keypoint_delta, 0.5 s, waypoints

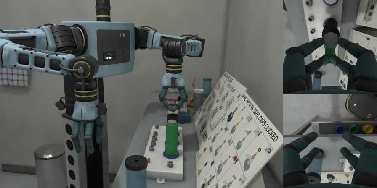R -152 314 659, 0 100 0, 15 0 99, 46, tips 19 -31 131, 19 31 131, -19 31 131, -19 -31 131. L 119 276 893, 0 100 0, 99 0 -15, 24, tips 19 22 131, 19 -19 130, -19 -7 127, -19 7 127. Base. Camera 464, 0 24 97, 100 0 0

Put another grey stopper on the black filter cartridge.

R500500500500500496501500505t500500500i500500500m500501500r500500500 L501520501485500501513500497t500490497i500517493m500501499r500498499 B500500500
